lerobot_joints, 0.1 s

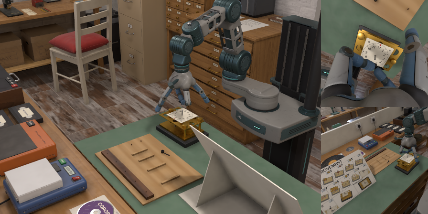R joints 80 -92 12 102 -3 67 120, 438 -85 956, -3 1 -100, -28 -96 0, 4, tips 0 -12 128, 107 0 151, 0 11 127, -107 0 151. Torso joints 544. Base. Camera 1292 1094 1725, -47 -75 -47, -84 54 -1
{"j1.pos": 80.2, "j2.pos": -91.5, "j3.pos": 12.2, "j4.pos": 102.4, "j5.pos": -2.9, "j6.pos": 67.0, "j7.pos": 120.3, "grip.pos": 2, "thumb_x.pos": 0.0, "thumb_y.pos": -11.5, "thumb_z.pos": 128.2, "index_x.pos": 107.2, "index_y.pos": 0.0, "index_z.pos": 150.9, "middle_x.pos": 0.0, "middle_y.pos": 11.2, "middle_z.pos": 126.7, "ring_x.pos": -107.2, "ring_y.pos": 0.0, "ring_z.pos": 150.6, "t1.pos": 544.2, "forward.pos": 0.0, "left.pos": 0.0, "turn_left.pos": 0.0}

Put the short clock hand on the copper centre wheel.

{"j1.pos": 80.7, "j2.pos": -91.9, "j3.pos": 13.6, "j4.pos": 104.6, "j5.pos": -2.5, "j6.pos": 63.3, "j7.pos": 120.0, "grip.pos": 0, "thumb_x.pos": 0.0, "thumb_y.pos": -9.8, "thumb_z.pos": 126.3, "index_x.pos": 107.1, "index_y.pos": 0.0, "index_z.pos": 151.0, "middle_x.pos": 0.0, "middle_y.pos": 8.9, "middle_z.pos": 124.7, "ring_x.pos": -106.9, "ring_y.pos": 0.0, "ring_z.pos": 150.8, "t1.pos": 544.2, "forward.pos": 0.0, "left.pos": 0.0, "turn_left.pos": 0.0}
